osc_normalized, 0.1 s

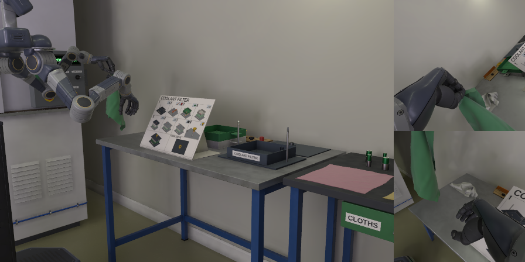R 498 -208 1042, -11 39 -91, 96 27 0, 31, tips 15 23 125, 21 70 125, 4 69 125, -12 70 122, -28 72 109. L 570 14 1251, 51 -23 -83, -75 35 -56, 0, tips 17 -44 121, 22 -50 126, 4 -45 125, -12 -47 122, -27 -49 109. Base. Camera -542 -1869 1270, 68 72 -17, 72 -69 -1

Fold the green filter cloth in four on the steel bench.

[0.007, -0.001, 0.000, 0.009, 0.005, 0.001, 0.34, 0.000, 0.000, 0.000, 0.000, 0.000, 0.000, 0.000, 0.000, 0.000, 0.000, 0.000, 0.000, 0.000, 0.000, 0.000, 0.021, -0.022, 0.005, -0.005, -0.006, 0.000, 1.00, 0.000, 0.000, 0.000, 0.000, 0.000, 0.000, 0.000, 0.000, 0.000, 0.000, 0.000, 0.000, 0.000, 0.000, 0.000, 0.000, 0.000, 0.000]
